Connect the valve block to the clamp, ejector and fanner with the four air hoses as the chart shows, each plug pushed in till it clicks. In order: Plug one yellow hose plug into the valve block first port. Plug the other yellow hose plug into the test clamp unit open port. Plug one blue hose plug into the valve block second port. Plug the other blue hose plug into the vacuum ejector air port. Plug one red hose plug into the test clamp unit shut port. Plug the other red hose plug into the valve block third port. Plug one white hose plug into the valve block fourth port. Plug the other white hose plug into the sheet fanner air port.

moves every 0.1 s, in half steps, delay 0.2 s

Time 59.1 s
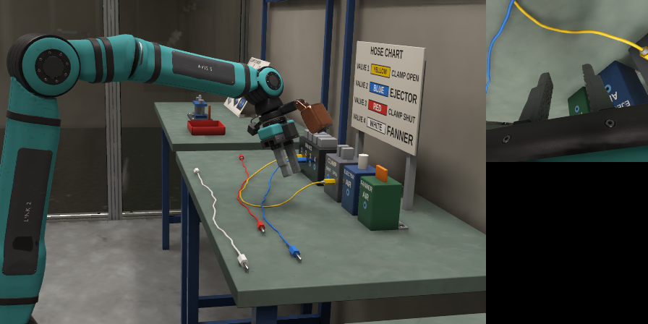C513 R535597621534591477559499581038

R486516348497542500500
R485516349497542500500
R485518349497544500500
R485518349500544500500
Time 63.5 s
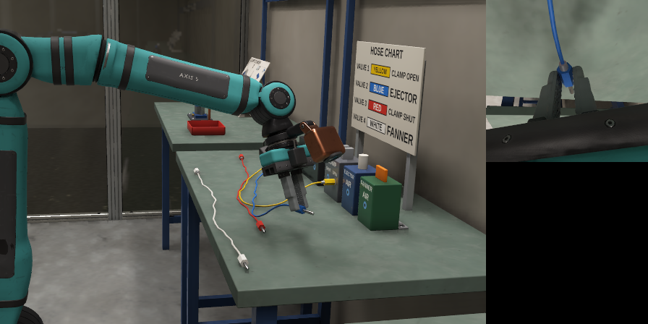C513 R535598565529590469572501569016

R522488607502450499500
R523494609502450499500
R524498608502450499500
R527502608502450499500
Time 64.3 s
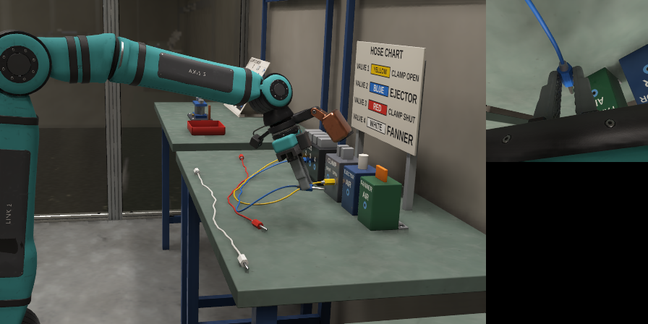C513 R543597599541591489525501597016

R543532585502450499500
R544534569502450499500
R541534547502454499500
R533528530502460499500
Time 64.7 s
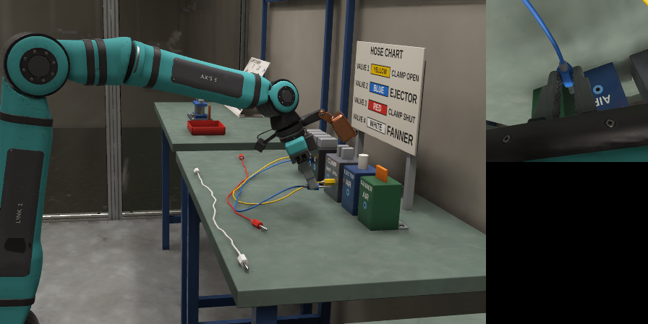C513 R549601612542591499501501600016

R522518517502474499500
R512508506
hold
hold
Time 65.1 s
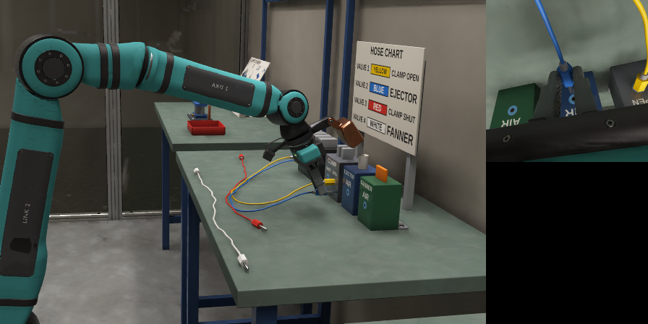C513 R554606618542590508481500598016

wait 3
R507498495501496502500
R517498496500494503500
R527498496
R530498501
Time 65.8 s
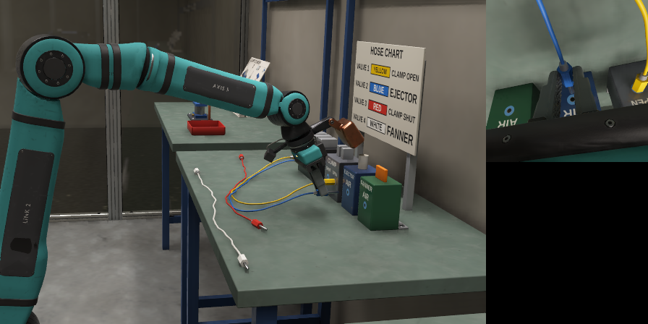C513 R555606618542590509479500598016

R534496503
R535494505
R538496505
R541496506
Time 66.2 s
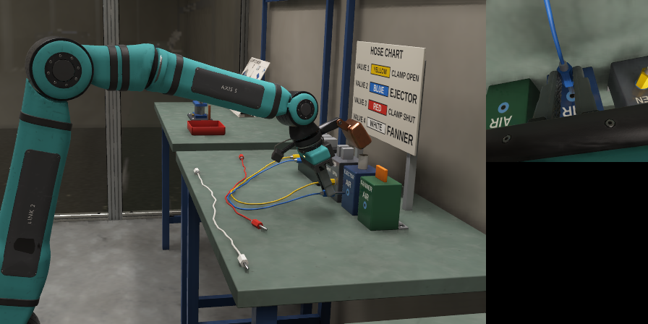C513 R559606618541591509477500597016

R541498506
R536498506
R528498505
hold
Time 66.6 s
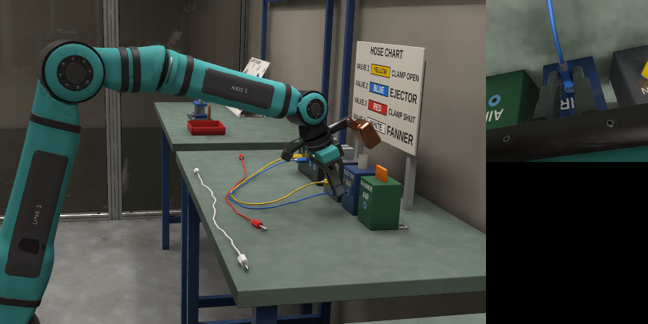C513 R565606619540591509478500597016

hold
hold
hold
R503498500
R497498500
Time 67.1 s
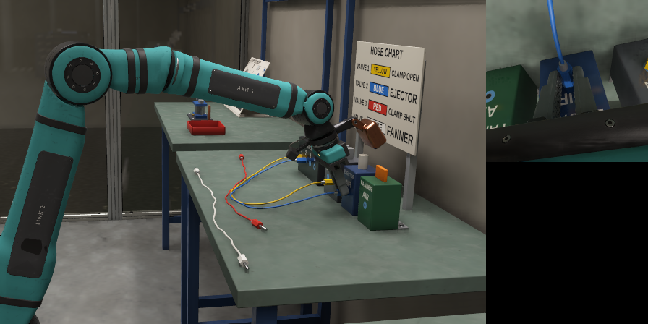C513 R567606619539591509478500597016

R494498499
hold
hold
hold
R497496500500500500516
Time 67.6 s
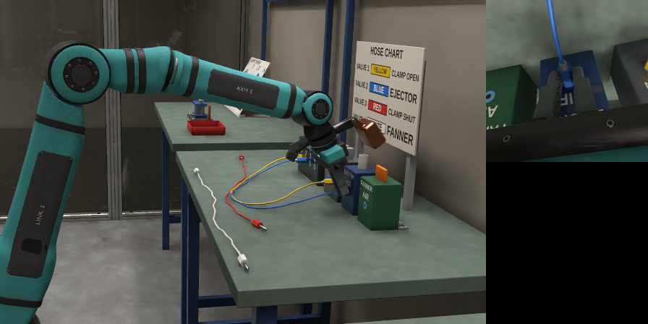C513 R567606619541591509478500597016

hold
hold
hold
R493490497
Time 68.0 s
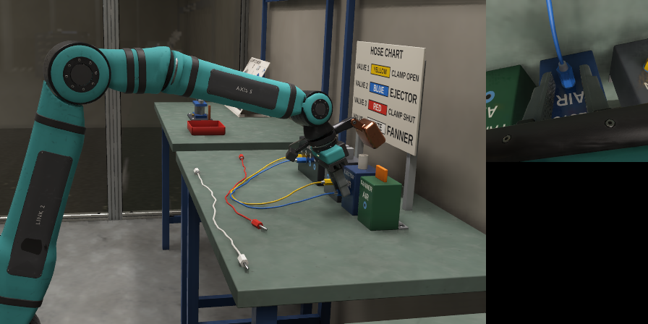C513 R567606620541591509478500597032

R489478495
R481464494502504499500
R471450491502516499503
R458446486500528500500
R445446478500540500500
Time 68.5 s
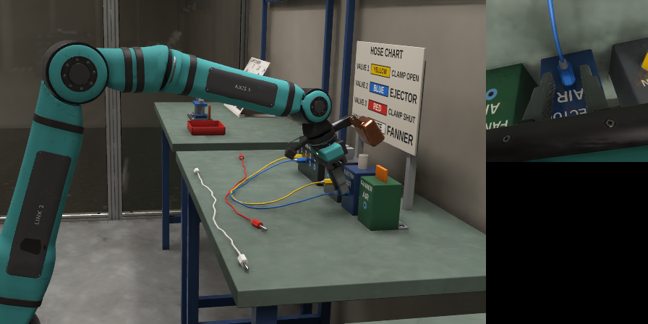C513 R566603619541591509479500598033

R430454471500546500500
R420464466500550500500
R413478463500550500503
R411490460500550500500
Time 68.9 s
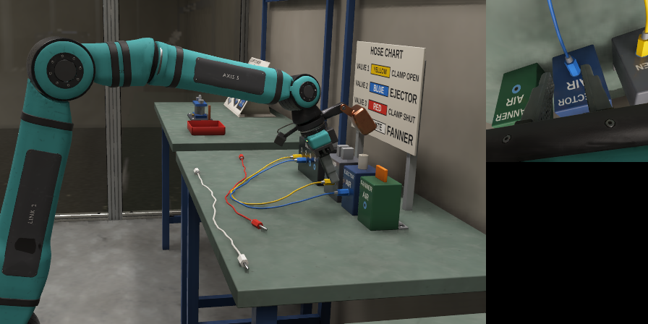C513 R557595616542591501499500600035

R411500457500550500500
R410508456500550500500
R410514456498550501500
R412518454498552501500
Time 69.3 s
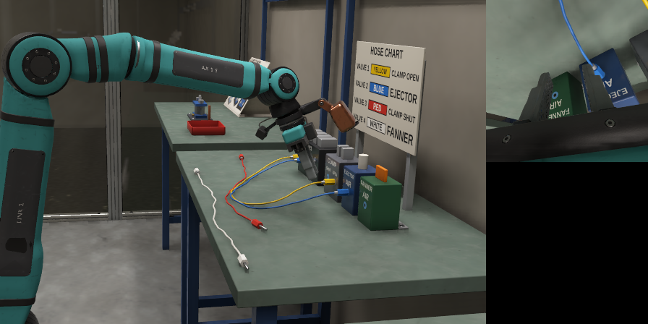C513 R546594610541591491523499597038

R413522456498552501500
R413526456500552500500
R415528455500550500500
R417530455498550501500
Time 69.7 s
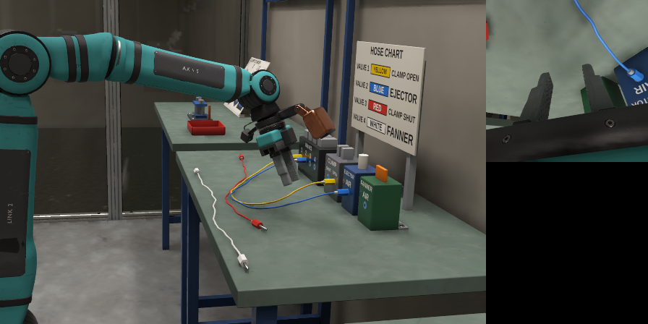C513 R532597604537591480549499587038

R421530458500550503500
R428530460500550503500
R439528465500548503500
R451524468500544500500
